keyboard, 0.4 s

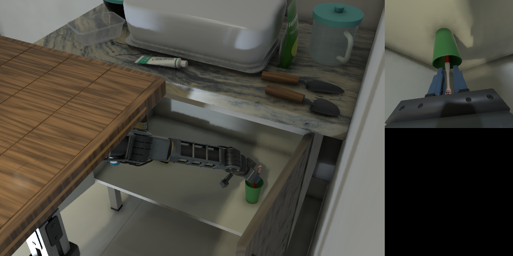R 248 1131 1130, 49 77 40, -63 -1 78, 23. Camera 1495, 0 62 79, 100 0 0

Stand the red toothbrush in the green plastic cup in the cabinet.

> a5 r12 s5 z7
